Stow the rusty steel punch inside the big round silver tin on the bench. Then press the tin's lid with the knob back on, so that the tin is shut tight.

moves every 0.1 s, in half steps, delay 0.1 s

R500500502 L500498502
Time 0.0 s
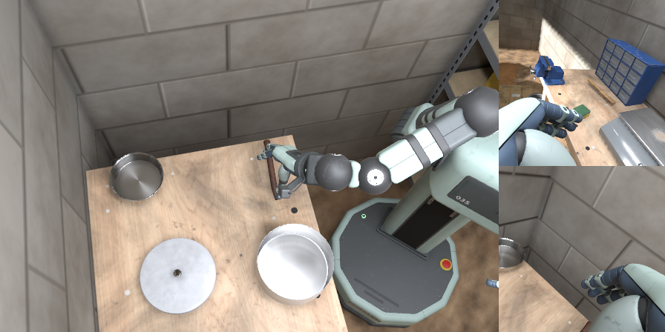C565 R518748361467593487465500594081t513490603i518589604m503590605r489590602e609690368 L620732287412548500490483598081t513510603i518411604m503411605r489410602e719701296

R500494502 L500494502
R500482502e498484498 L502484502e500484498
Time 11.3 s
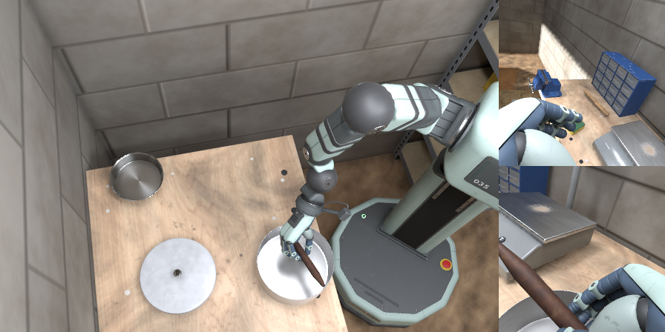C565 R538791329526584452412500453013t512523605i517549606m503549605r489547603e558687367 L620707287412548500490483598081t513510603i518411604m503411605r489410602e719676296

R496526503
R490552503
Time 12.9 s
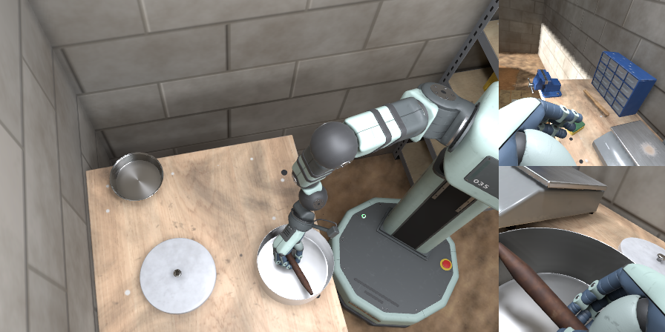C565 R536819330522589460412501453013t512523605i517548606m503549605r490547603e546711361 L619707287412548500490483598081t513510603i518411604m503411605r489410602e719676296

R502504500506500503500
R502506500506500503500
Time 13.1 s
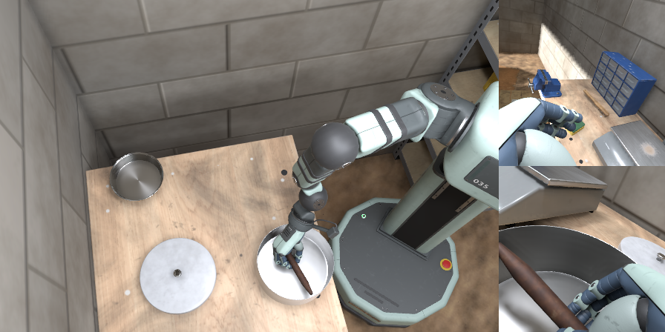C565 R536819330522590462412501453013t512523605i517548606m503549605r490547603e547711360 L619707287412548500490483598081t513510603i518411604m503411605r489410602e719676296

R502506500506500503500
R504506499506500503500
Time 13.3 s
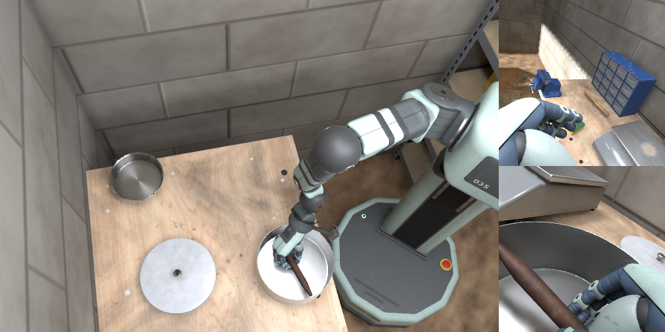C565 R536820330521591464412501453013t512523605i517548606m504549604r490547603e548711358 L620707287412548500490483598081t513510603i518411604m503411605r489410602e719676296

R504506499506500503500
R502496502498500500500
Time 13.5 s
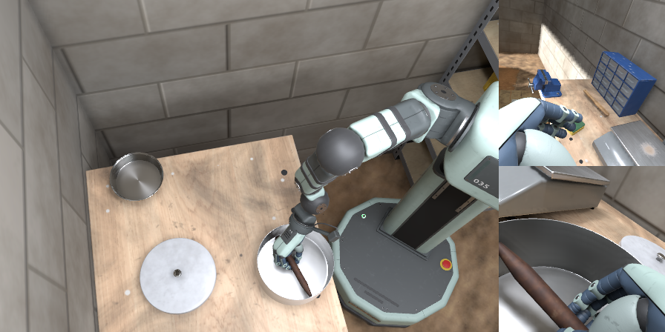C565 R536820330519592466412501453013t512523605i517548606m504549604r490547603e549710357 L620707287412548500490483598081t513510603i518411604m503411605r489410602e719676296

hold
R502498502498500498500
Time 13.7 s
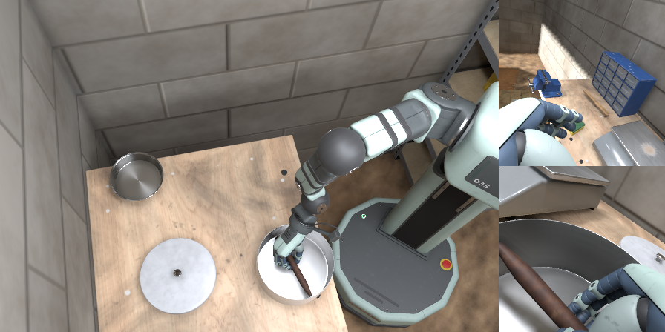C565 R536820330520591465412501453013t512523605i517548606m504549604r490547603e549710357 L620708287412548500490483598081t513510603i518411604m503411605r489410602e719676296

hold
hold
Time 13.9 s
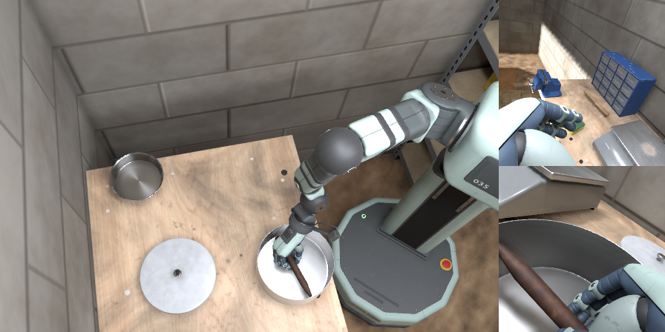C565 R536820330520591465412501453013t512523605i517548606m504549604r490547603e549710357 L619708287412548500490483598081t513510603i518411604m503411605r489410602e719676296

hold
R504498501t500510498i500493498m500499500r500498499
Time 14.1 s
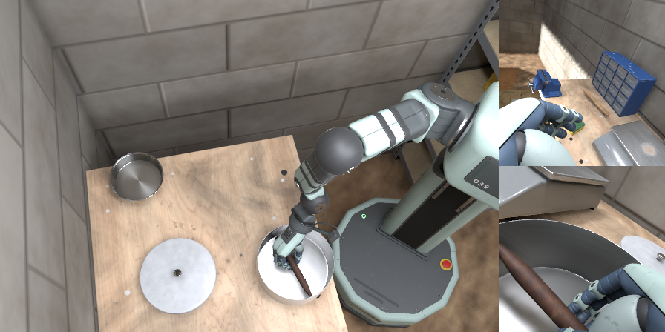C565 R536820330520591465412501453013t512523605i517548606m504549604r490547603e549710357 L619707287412548500490483598081t513510603i518411604m503411605r489410602e719676296

Rt500501500i500499500m500499500r500499500
Rt500499500i500501500m500501500r500501500
hold
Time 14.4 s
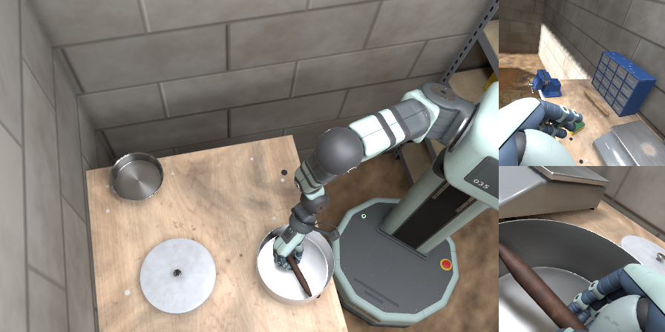C565 R536820330520591464412501453014t512522605i517549606m504549605r489547603e549710357 L619707287412548500490483598081t513510603i518411604m503411605r489410602e719676296

Rt500499500i500501500m500502500r500501500
Rr500501500
Rt500496500i500504500m500504500r500505500
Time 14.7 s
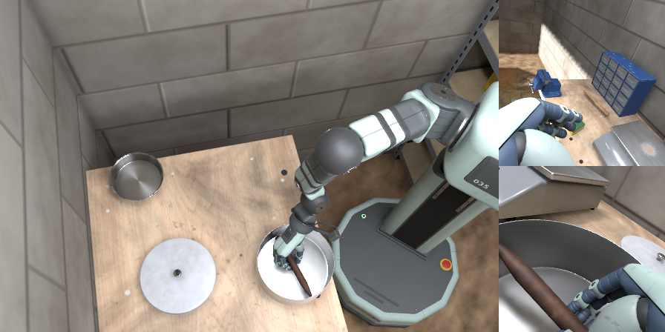C565 R536820330520591464412501453017t512521605i517551606m504550605r489549603e549710357 L620707287412548500490483598081t513510603i518411604m503411605r489410602e719676296

Rt500494499i500512498m500509500r500511499
Rt500493500i500513499m500511501
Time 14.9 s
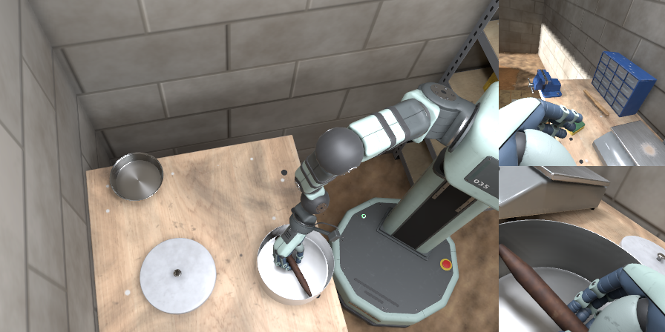C565 R536820330520591465412501453021t512519605i517553606m504553605r489551603e549710357 L620707287412548500490483598081t513510603i518411604m503411605r489410602e719676296

Rt500497500i501509500r500510499
Ri501503500m500504500r500506500
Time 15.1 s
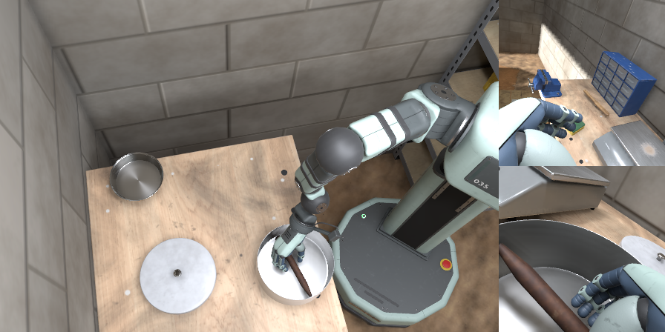C565 R536820330520591465412501453033t512515605i517562605m504560605r489558602e549710357 L620707287412548500490483598081t513510603i518411604m503411605r489410602e719676296

Rt500501500
R500490500i500499500
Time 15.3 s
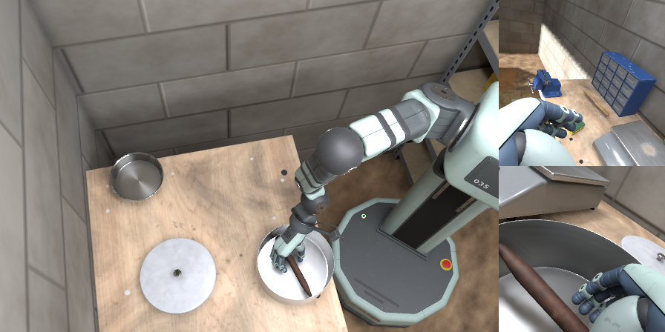C565 R536820330520591465412501453035t512515605i518563605m504562605r489562602e549710357 L620707287412548500490483598081t513510603i518411604m503411605r489410602e719676296

R502472500
R504460499503500506500
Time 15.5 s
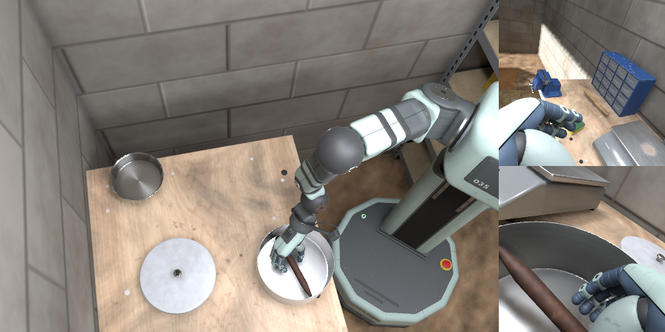C565 R536819330520591465412501453034t512515605i518563605m504562605r489563602e549710357 L619708287412548500490483598081t513510603i518411604m503411605r489410602e719676296

R506458499508502513500
R508460497515502520500
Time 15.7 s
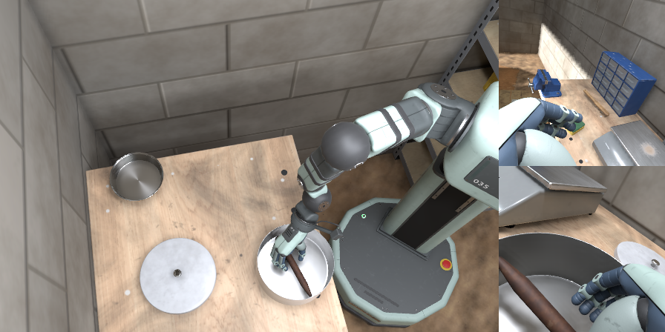C565 R536815330518592466412500453034t512515605i518562605m504562605r489563602e551705357 L619707287412548500490483598081t513510603i518411604m503411605r489410602e719676296

R507464493517502524500
R509466493518502526500
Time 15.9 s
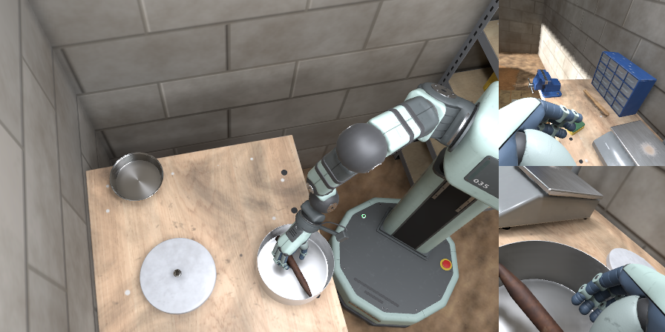C565 R536811330510595471411495454034t512515605i518562605m504562605r489563602e557700354 L619707287412548500490484598081t513510603i518411604m503411605r489410602e719676296

R509466495520502526500
R505472495515502522500
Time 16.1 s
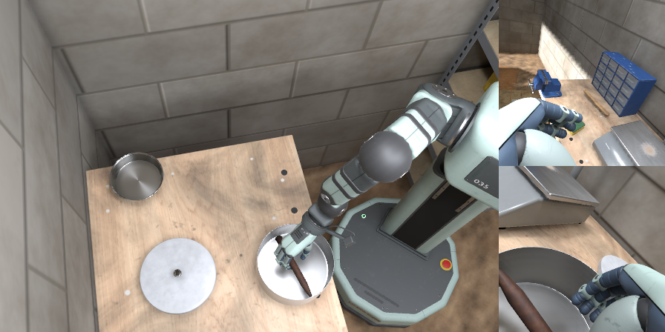C565 R537807329501597478412490454034t512515605i518562605m504562605r489563602e565696348 L620708287412548500490483598081t513510603i518411604m503411605r489410602e719676296

R502484500
R500496502503500504500
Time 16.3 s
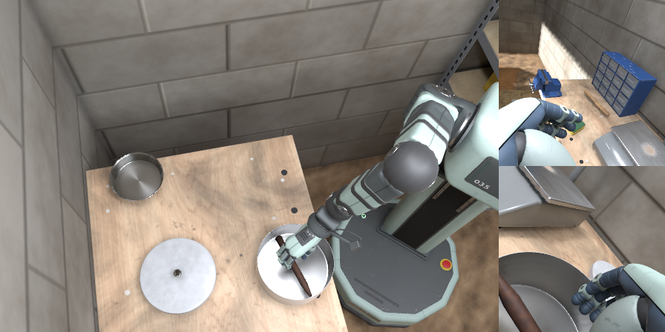C565 R537805328493598482412486454034t512515605i518562605m504562605r489563602e575694342 L620708287412548500490483598081t513510603i518411604m503411605r489410602e719676296

hold
R498500502
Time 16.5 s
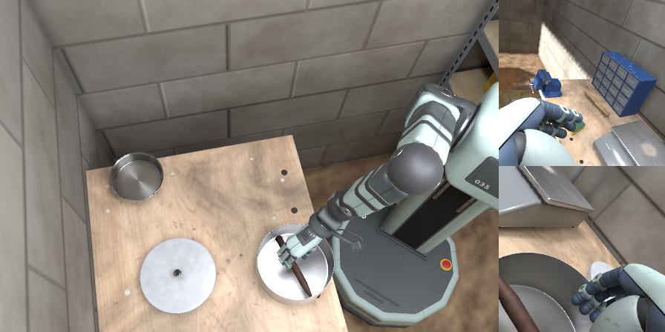C565 R537804328493598483413486454034t512515605i518562605m504562605r489563602e577694341 L620707287412548500490483598081t513510603i518411604m503411605r489410602e719676296

R486488502
R462464499498502502500
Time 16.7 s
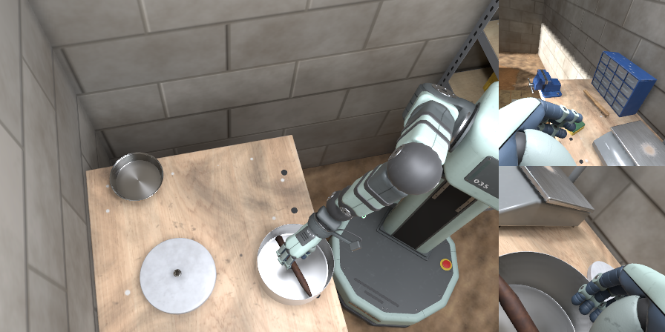C565 R537804329493598483413486454034t512515605i518562605m504562605r489563602e577694341 L620707287412548500490483598081t513510603i518411604m503411605r489410602e719676296

R437454498497502504500
R417462497497500504500
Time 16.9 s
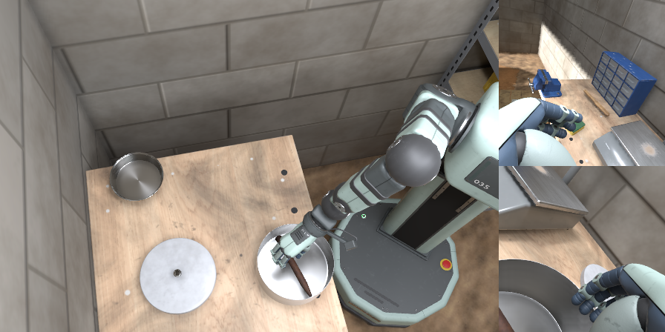C565 R531800328492598482412484454034t512515605i518562605m504562605r489563602e576691344 L620708287412548500490483598081t513510603i518411604m503411605r489410602e719676296

R405480497497500504500
R398494495497502506500
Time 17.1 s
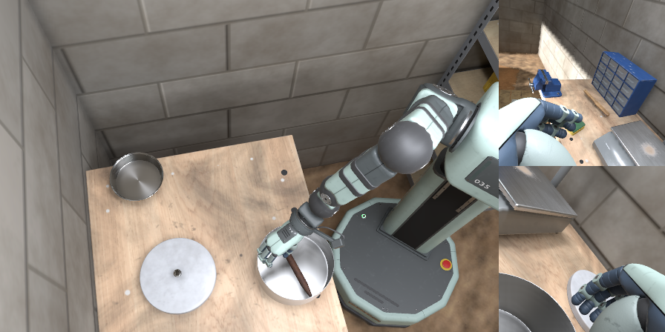C565 R522797327490598481413482454034t512515605i518562605m504562605r489563602e572689349 L620707287412548500490483598081t513510603i518411604m503411605r489410602e719676296

R398500495
R400502495499500504500
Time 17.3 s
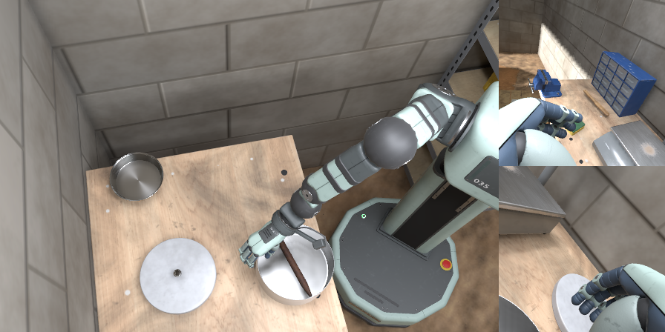C565 R511797327488597480413480455034t512515605i518562605m504562605r489563602e567691351 L620707287412548500490483598081t513510603i518411604m503411605r489410602e719676296

R400502495497500506500
R400502495497502506500
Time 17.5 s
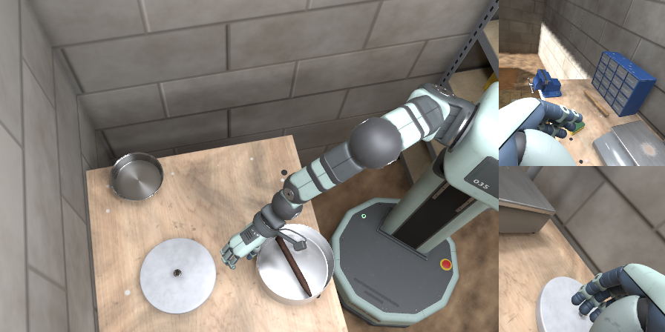C565 R500797326487597480413479455034t512515605i518562605m504562605r489563602e561694353 L619708287412548500490483598081t513510603i518411604m503411605r489410602e719676296

R400506495497502506500
R405518497497502506500
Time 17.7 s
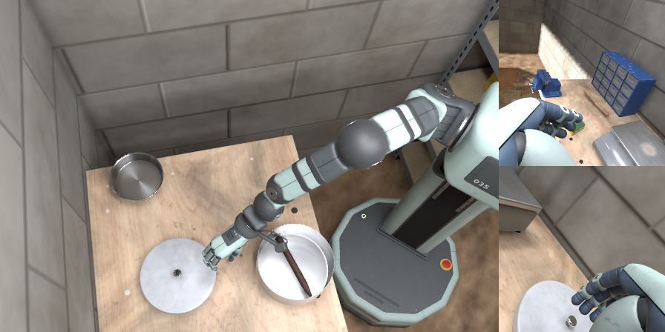C565 R489797325485597479413477456034t512515605i518562605m504562605r489563602e557699355 L620707287412548500490483598081t513510603i518411604m503411605r489410602e719676296

R411534496497502506500
R421552495497502506500
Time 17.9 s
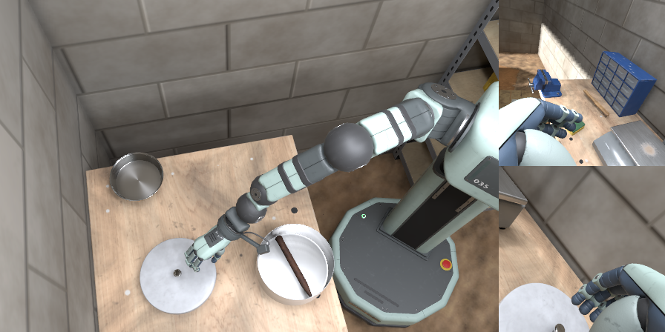C565 R478800325483596478413475457034t512515605i518562605m504562605r489563602e552705357 L620707287412548500490483598081t513510603i518411604m503411605r489410602e719676296

R437560496497502504500
R458558500497500504500
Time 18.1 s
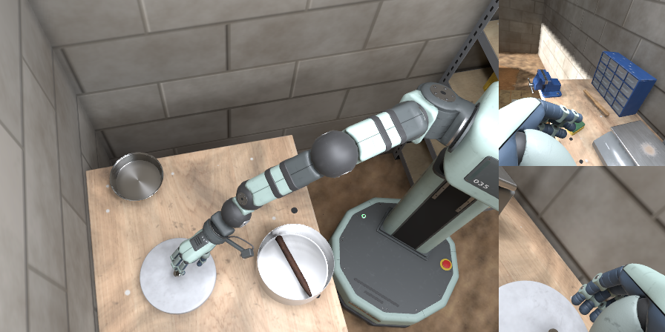C565 R470806324481596478414473457034t512515605i518562605m504562605r489563602e547714358 L619707287412548500490483598081t513510603i518411604m503411605r489410602e719676296

R478544501497500504500
R494520501
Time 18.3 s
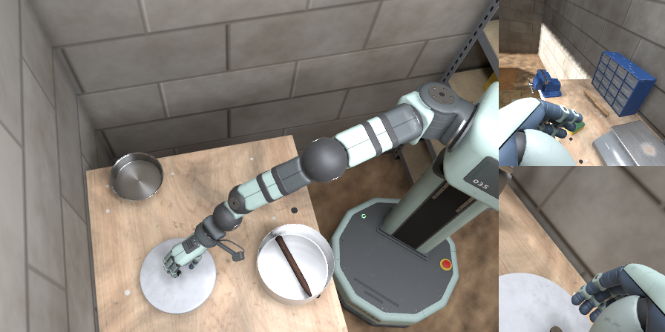C565 R466813324480595477414471457034t512515605i518562605m504562605r489563602e544723359 L619708287412548500490483598081t513510603i518411604m503411605r489410602e719676296

hold
R504496499
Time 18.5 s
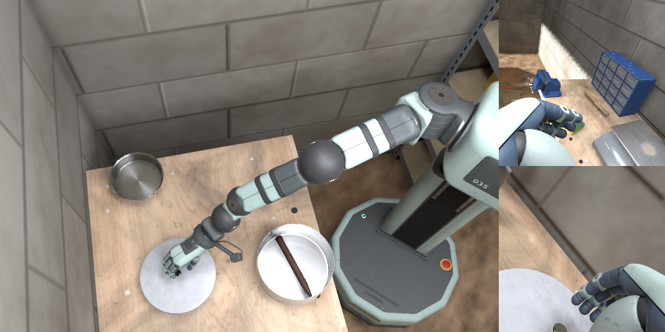C565 R465814324479595476414471458034t512515605i518562605m504562605r489563602e543727359 L619707287412548500490483598081t513510603i518411604m503411605r489410602e719676296

hold
R496502499501500496500
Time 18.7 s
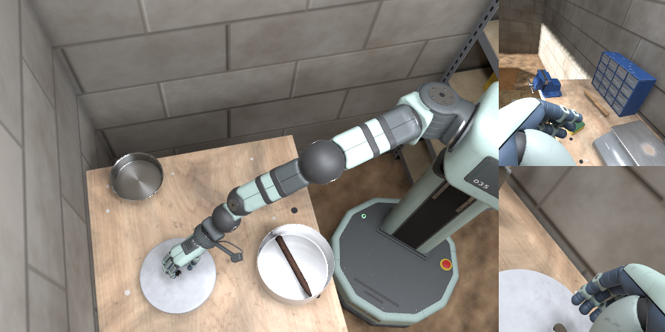C565 R465814324479595476414470458034t512515605i518562605m504562605r489563602e543727359 L620707287412548500490483598081t513510603i518411604m503411605r489410602e719676296

R482512498506500487500
R478522499510500483500
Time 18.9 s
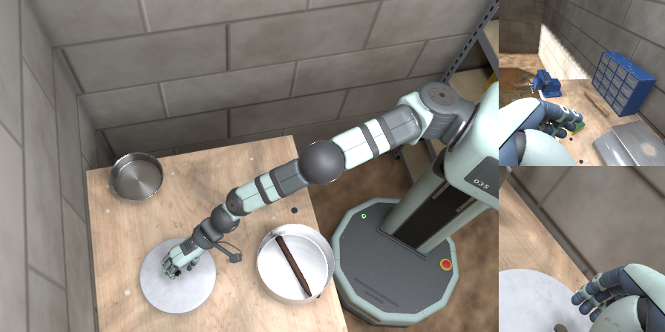C565 R464815324481596477414473458034t512515605i518562605m504562605r489563602e543728360 L620707287412548500490483598081t513510603i518411604m503411605r489410602e719676296

R486526500510500483500
R494526501506500487500
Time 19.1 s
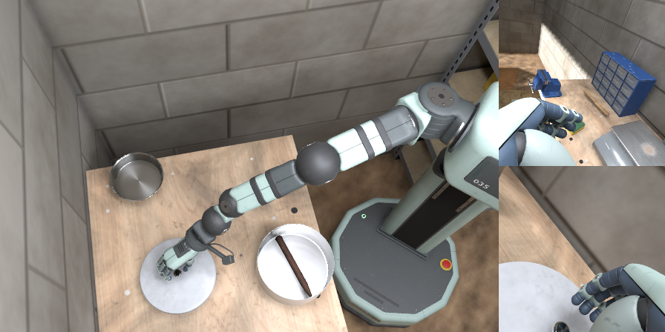C565 R462818324488597481412481457034t512515605i518562605m504562605r489563602e542732361 L619707287412548500490483598081t513510603i518411604m503411605r489410602e719676296

R500524502
R504518501
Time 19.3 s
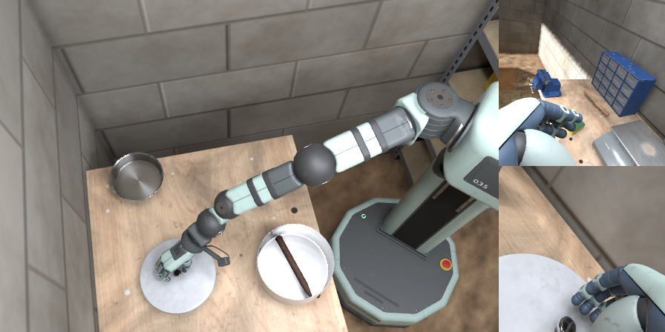C565 R461821324492598483411486456034t512515605i518562605m504562605r489563602e541737363 L619707287412548500490483598081t513510603i518411604m503411605r489410602e719676296

R504508501500500500500
Rt501501500
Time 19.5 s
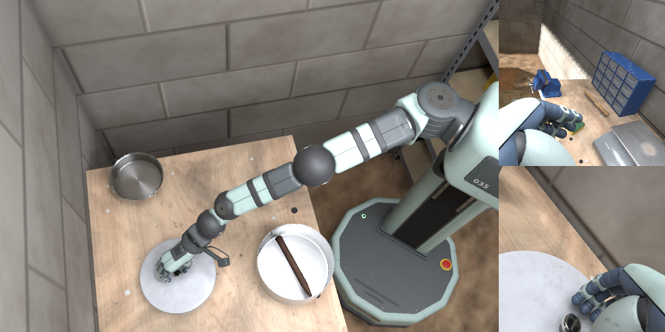C565 R461822324492598483411485456034t512516604i518562605m504562605r489563602e541739363 L620707287412548500490484598081t513510603i518411604m503411605r489410602e719676296

hold
hold
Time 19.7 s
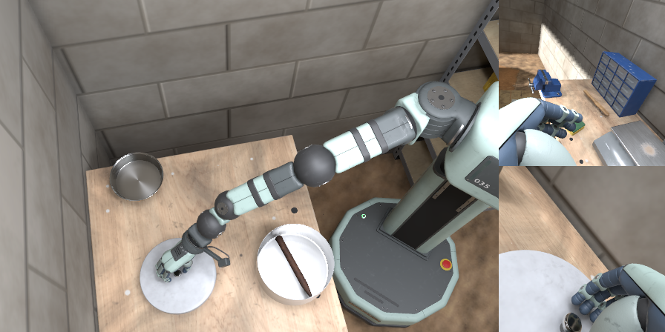C565 R461822324493598483411486456033t512516604i518562605m504562605r489563602e541740363 L620707287412548500490483598081t513510603i518411604m503411605r489410602e719676296

Rt501503500i500497500m500497500r500497500
Rt501505500i500495500m500495500r500495500
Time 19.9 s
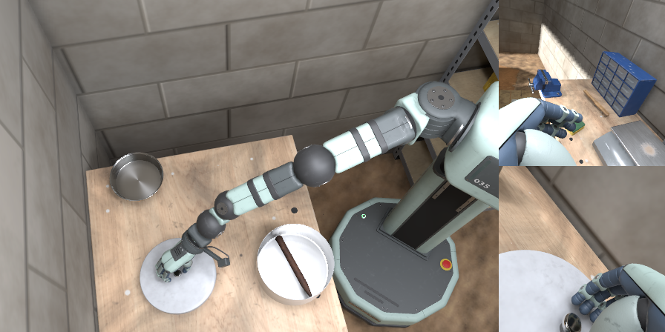C565 R461822324493598483411486456033t512516604i518562605m504562605r489563602e541740363 L620707287412548500490483598081t513510603i518411604m503411605r489410602e719676296

Ri500495500r500495500
Ri500495500m500495500r500495500
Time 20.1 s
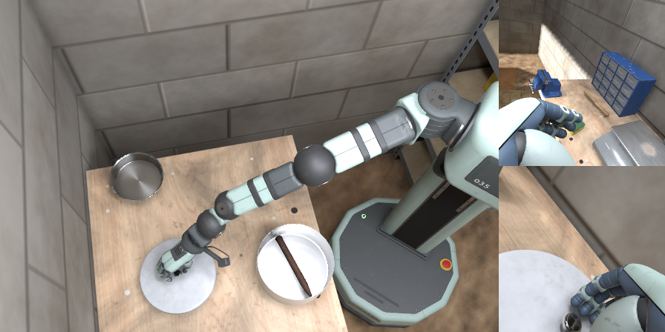C565 R461822324493598483411486456029t512517604i517559605m504559605r489560602e541740363 L620707287412548500490483598081t513510603i518411604m503411605r489410602e719676296

Rt500505500i500495500m500495500r500495500
Rt500505500i500495500m500495500r500495500
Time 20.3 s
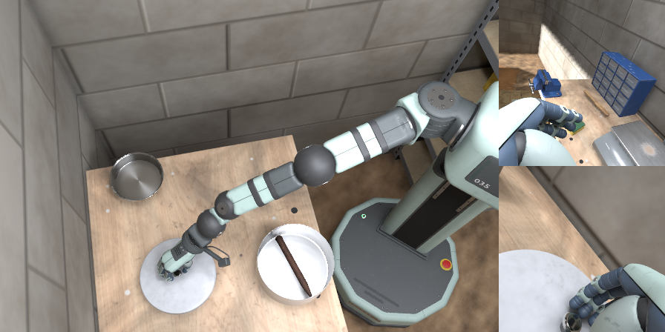C565 R461822324493598483411486456026t512517605i517556605m504556605r489557602e541740363 L620707287412548500490483598081t513510603i518411604m503411605r489410602e719676296

Rt501506500i500495500m500495500r500495500
Rt501507500i500494500m500495500r500495500
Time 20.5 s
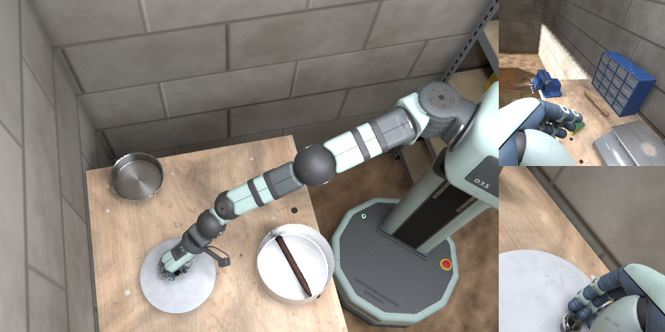C565 R462822324493598483411486456023t512518605i517553605m504553605r489554602e541740363 L620707287412548500490483598081t513510603i518411604m503411605r489410602e719676296

Rt501508500i500494500m500495500r500495500
Rt501509500i500499500m499500500r500495500
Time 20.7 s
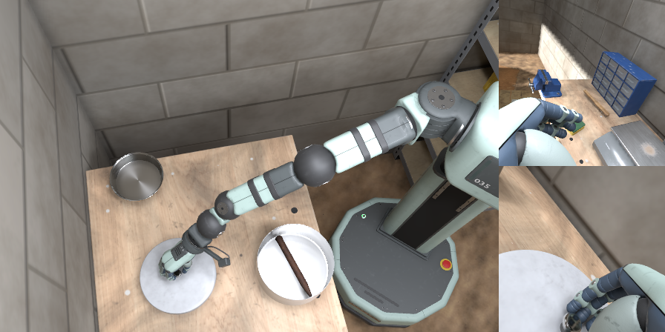C565 R461822324493598483411486456019t512519605i518551606m504551606r489551602e541740363 L620707287412548500490483598081t513510603i518411604m503411605r489410602e719676296

R502506502t501509499r500494500
Rr500494500
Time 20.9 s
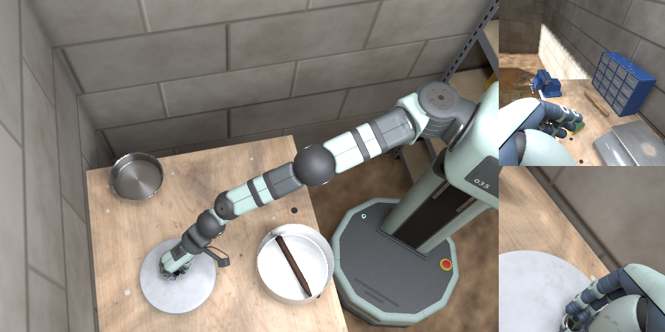C565 R461822324493598483411486456017t512521606i518550606m503551606r489548602e541740363 L620707287412548500490483598081t513510603i518411604m503411605r489410602e719676296

Rt501511497i500493498m500496499
Rt501516495i499488496m501494498
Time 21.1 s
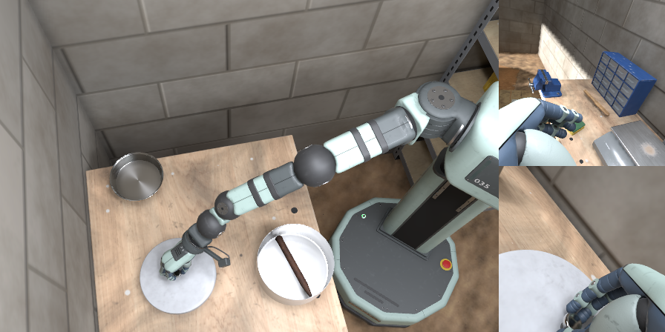C565 R462822324493598483411486456016t512523605i518551606m503552606r489544603e541740363 L620707287412548500490483598081t513510603i518411604m503411605r489410602e719676296

Rt502521493i499485495m501492498
Rt502521493m501494497
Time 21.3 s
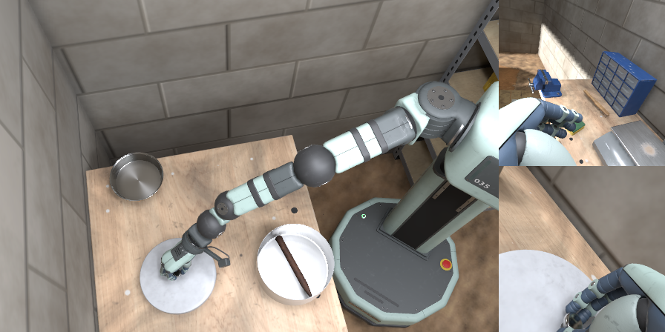C565 R462822324493598483411486456013t512524605i517549606m503550605r489543602e541740363 L620707287412548500490483598081t513510603i518411604m503411605r489410602e719676296

hold
Rm500494497
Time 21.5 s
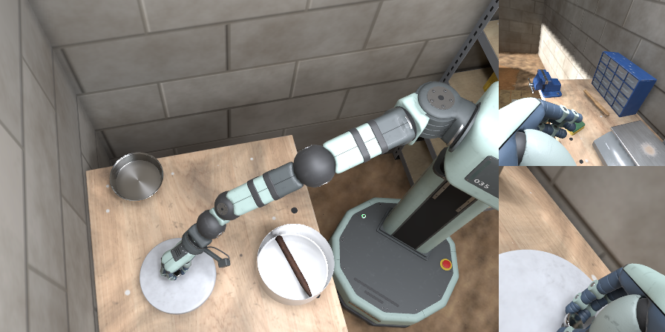C565 R461822324493598483411486456012t512525605i517549606m504550606r489543602e541740363 L620707287412548500490483598081t513510603i518411604m503411605r489410602e719676296

R502492502
R504472503
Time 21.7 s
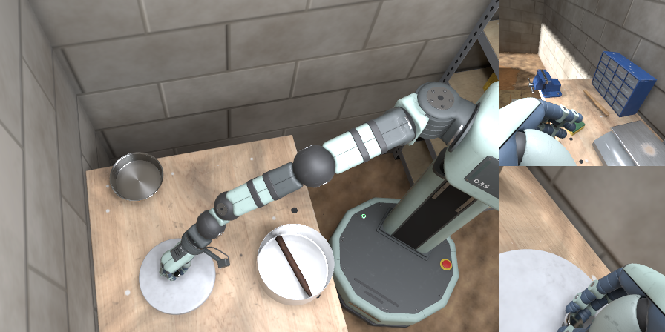C565 R461822323493598483411486456012t512525604i518549606m503550605r489543602e541740363 L620707287412548500490483598081t513510603i518411604m503411605r489410602e719676296

R510442501
R520416501
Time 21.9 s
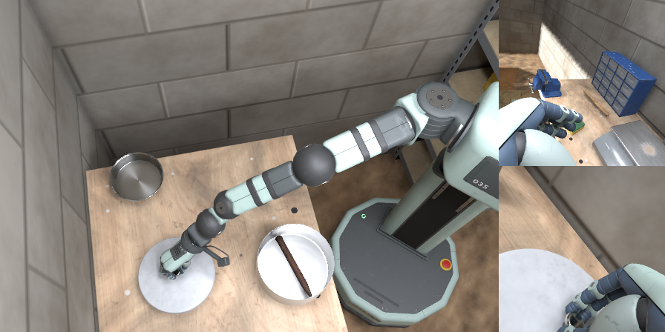C565 R461819324493598483411486457011t512526604i518549606m503550605r489543602e541737363 L619708287412548500490483598081t513510603i518411604m503411605r489410602e719676296

R534402501
R551402503500498500500e534392479
